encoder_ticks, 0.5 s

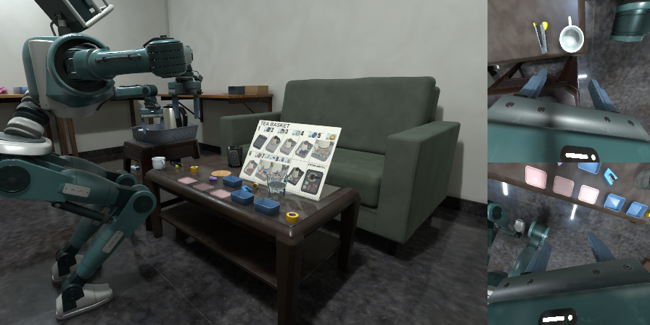R joints 92 63 -82 126 -84 97 24, 359 -239 722, 1 0 -100, 63 -78 0, 70. L joints 55 61 -64 120 73 -94 135, 379 260 600, 0 1 -100, -99 16 0, 80. Torso joints 108. Base. Camera -49 -1198 817, 55 79 -26, 82 -57 -1
3091,2765,1115,3485,1092,3153,2327,70,2674,2747,1320,3418,2881,984,3589,80,108,0,0,2048

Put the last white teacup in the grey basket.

3092,2765,1116,3485,1093,3153,2326,70,2581,2617,1255,3355,2728,1043,3893,80,108,0,0,2048
